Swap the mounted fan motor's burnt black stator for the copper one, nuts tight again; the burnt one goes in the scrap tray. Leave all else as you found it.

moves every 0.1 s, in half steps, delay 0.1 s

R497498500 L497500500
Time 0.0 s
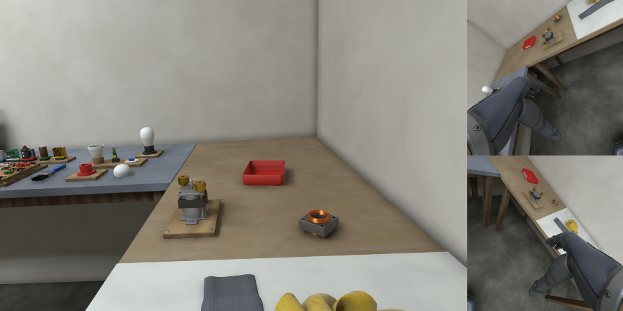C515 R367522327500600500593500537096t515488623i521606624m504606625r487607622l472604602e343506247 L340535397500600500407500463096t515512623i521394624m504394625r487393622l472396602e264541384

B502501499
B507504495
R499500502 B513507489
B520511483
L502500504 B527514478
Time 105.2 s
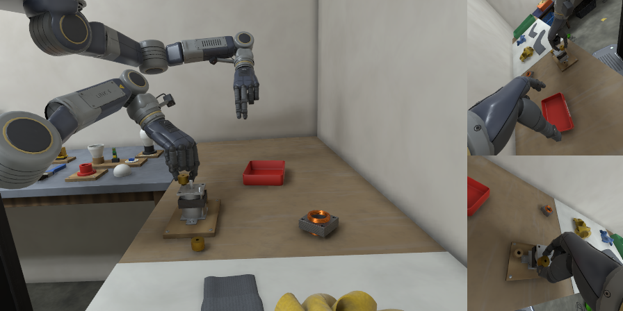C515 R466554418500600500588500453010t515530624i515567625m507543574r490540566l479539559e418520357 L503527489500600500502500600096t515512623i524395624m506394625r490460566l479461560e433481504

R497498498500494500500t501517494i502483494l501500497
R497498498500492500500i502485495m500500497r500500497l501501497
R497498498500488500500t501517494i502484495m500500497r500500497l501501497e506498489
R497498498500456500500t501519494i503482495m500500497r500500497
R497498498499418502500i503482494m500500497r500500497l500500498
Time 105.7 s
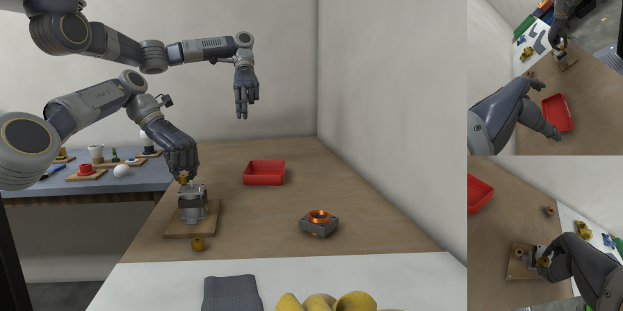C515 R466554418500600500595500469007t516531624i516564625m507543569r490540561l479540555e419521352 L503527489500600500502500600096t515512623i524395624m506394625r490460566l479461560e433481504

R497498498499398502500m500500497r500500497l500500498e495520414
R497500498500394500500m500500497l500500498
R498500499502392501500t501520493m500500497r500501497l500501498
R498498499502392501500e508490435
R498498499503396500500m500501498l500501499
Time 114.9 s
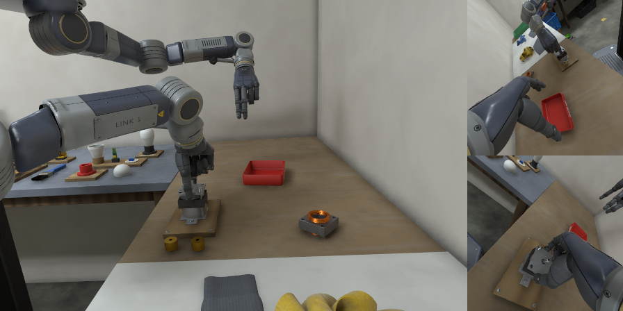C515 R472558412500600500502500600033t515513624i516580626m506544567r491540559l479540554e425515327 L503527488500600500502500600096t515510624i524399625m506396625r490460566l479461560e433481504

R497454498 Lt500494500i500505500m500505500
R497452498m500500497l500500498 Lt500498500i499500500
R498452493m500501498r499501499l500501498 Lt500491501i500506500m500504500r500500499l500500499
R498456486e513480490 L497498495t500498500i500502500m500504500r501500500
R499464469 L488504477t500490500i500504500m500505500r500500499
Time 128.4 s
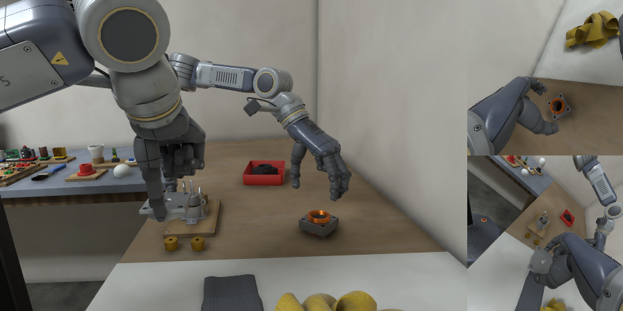C515 R475537344500600500502500600034t514513624i516580626m506545563r490543556l478542551e411512294 L538558391499600500429499571076t515498625i523407625m506407626r490459566l479461559e464496463

Rt503530494 L497516500
hold
L497500500
hold
Rt504530494
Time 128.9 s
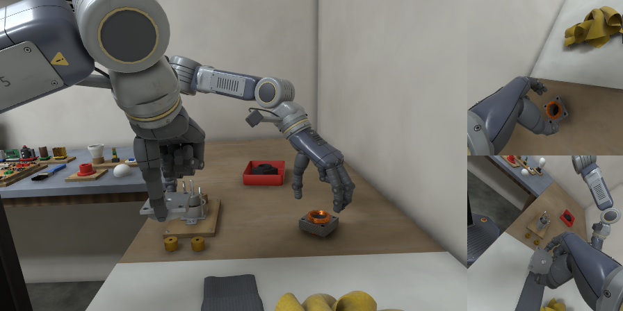C515 R475537344500600500502500600034t514513624i516579626m506545563r490543556l478542551e411512294 L538561391500600500429500571076t515498625i523407625m506407626r490459566l479461559e464497462

hold
hold
hold
L499498502
hold
hold
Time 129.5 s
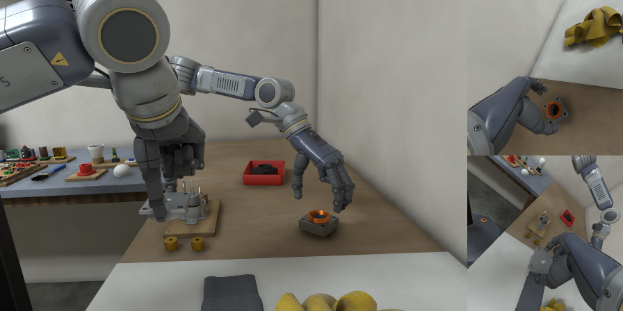C515 R475537344500600500502500600034t515513624i516579626m506545563r490543556l478542551e411512294 L538561391500600500429500571076t515498625i523407625m506407626r490459566l479461559e464497462

hold
L498512503t500497500i500501500m500501499
L499526504t501486500i500507500m500507499r500500499l500500499
L499536504t500497500i500502500m500502500r499500500l500501500
Rt504530494 L500540503t500484499i500509500m500509499r500500498l500500499
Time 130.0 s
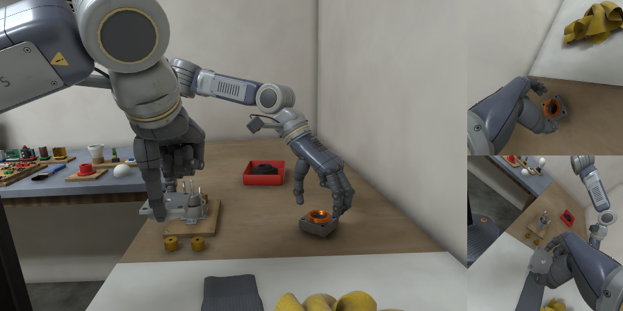C515 R475537344500600500502500600034t515513624i516579626m506545563r490543556l478542551e411512294 L539566392499600500429500571063t516490625i523412626m506412625r490459565l478461559e463500461

L499536502t499506500i500499500m500499500r500500501l500500501
L497526500
L497512500t500510500
L497502500t500504500
hold
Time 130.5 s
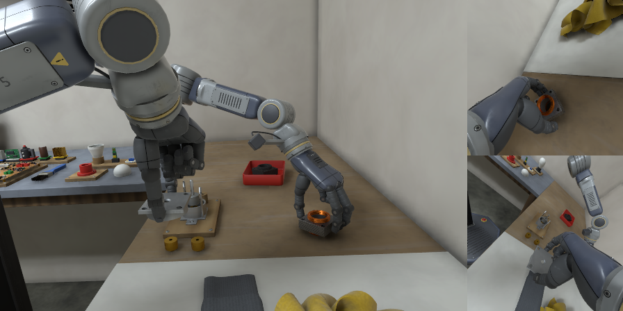C515 R475537344500600500502500600034t517513625i516579626m506545563r490543556l478542551e411512294 L539572392500600500429500571070t515496625i523411626m506411625r490459566l478461560e462503459

L497498500t500497500i500503500m500504500
Li500504500m500505501
Li500504500m500505500
Lt500497500i500504500m500505500
Lt500497500i500504500m500505500
Lt500496500i500504500m501500500
Li501500500m500499500
Lt500496500
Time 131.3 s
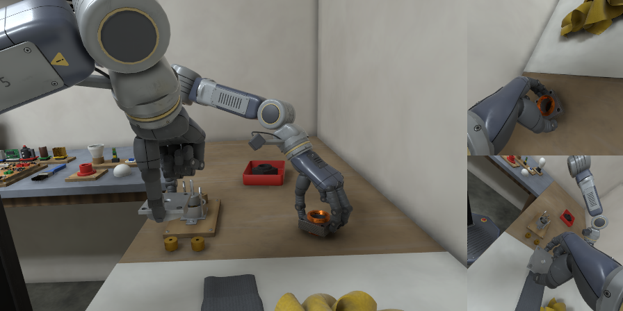C515 R475537344500600500502500600034t517513625i516579626m506545563r490543556l478542551e411512294 L539573392500600500429500571058t515490625i523418626m506417626r490459566l478461560e462503459

Lt500496500
Lt500496500i500499500
Lt500495500i499503500m500503500
Lt501482497i499510499m500510498r500500498l501500498
Lt502469493i499517498m500516496r500500497
Lt503465491i499518498m500517496l501500497
Rt501530494 Lt503464490i498520497m500519495r500500497
Lr500500497l501500497
hold
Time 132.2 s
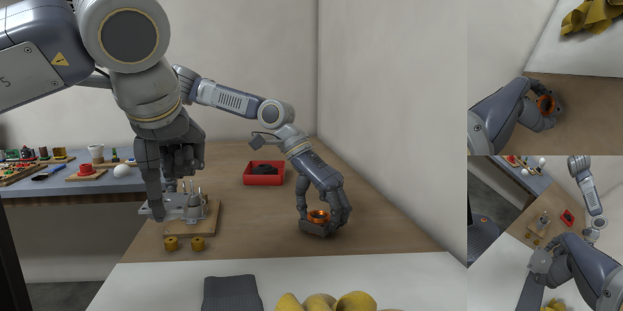C515 R475537344500600500502500600034t516513625i516579626m506545563r490543556l478542551e411512294 L539573392500600500429500571052t515485624i524418625m507418625r490459562l479461557e462503459

Lr500500497l500500498
Ll500500498
L497494500
L497474500r499499497l500499498e505484507
L497448500e509472515
L497418500e508464522
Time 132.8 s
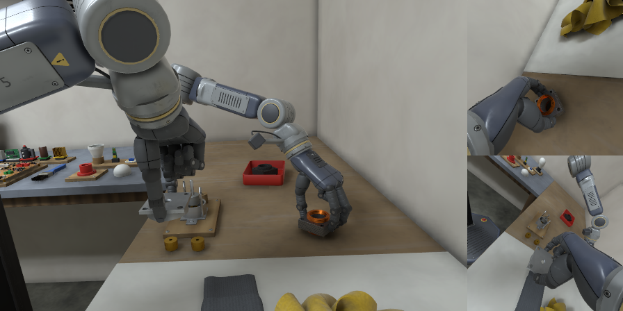C515 R476537344500600500502500600034t516513625i516579626m506545563r490543556l478542551e411512294 L539570392500600500429500571052t515485624i524418625m507418625r490459558l479460553e463500461

L494398501r500499499l500499499e510458523
L485392503e506454531
L469402506500502500500e498458537
L452430513500514500500i499520497r500499499l500499499e488478541
L438456517500526500500e478492544
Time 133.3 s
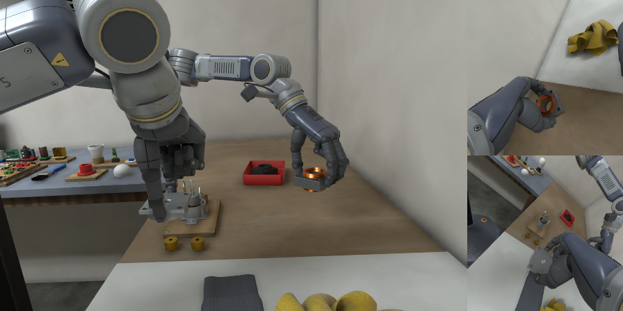C515 R475537344500600500502500600034t516513625i516579626m506545563r490543556l478542551e411512294 L534545393500600500431500572052t515485624i524418625m507418625r490458557l478459551e463490471

L421476522500532500500e468504549
L408488526499534502500e460510553
L399494527499534502500e454516551
L398494526500534500500e453516547
L398496526500536500500e451516542
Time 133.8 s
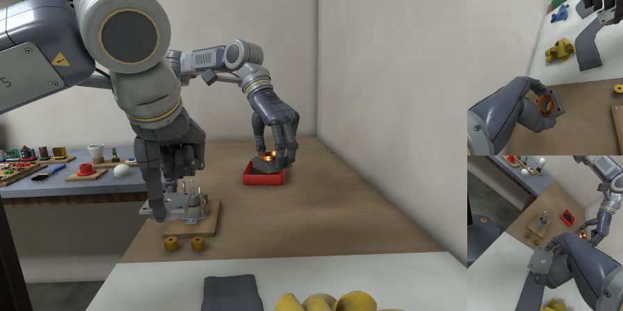C515 R475537344500600500502500600034t516513625i516579626m506545563r490543556l478542551e411512294 L511540400501600500455500590052t515485625i525419625m507418625r490458556l478458551e451493486

L398498526499536502500e450512540
L399498527499534502500e450508537
L399498527502534501500e451508532
L407498523502536501500e457510525
L421502519499534502500e462510518
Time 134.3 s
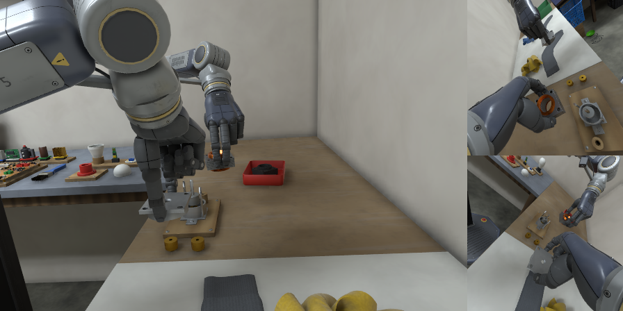C515 R475537344500600500502500600034t516513625i516579626m506545563r490543556l478542551e411512294 L484540408501600500487500599052t515485625i525419625m507418625r490458556l478458551e436495497

L438520514499524502500e464514513
L451538510499512502500e467520507
L471538505e479518501
L489526501
L497514500502500501500
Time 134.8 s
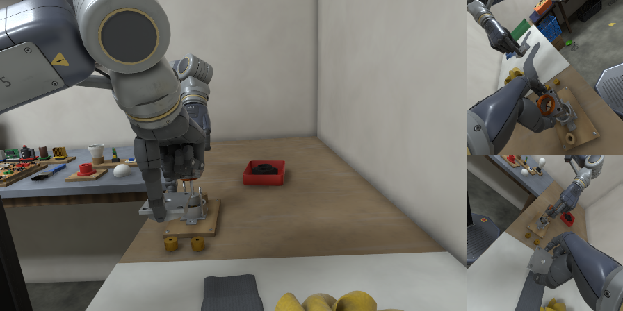C515 R475537344500600500502500600034t516513625i516579626m506545563r490543556l478542551e411512294 L471548412500600499502501600052t515485625i525419625m507418625r490458556l478458551e428500499

hold
hold
hold
L497498500
L499504502
L502506501502498501500
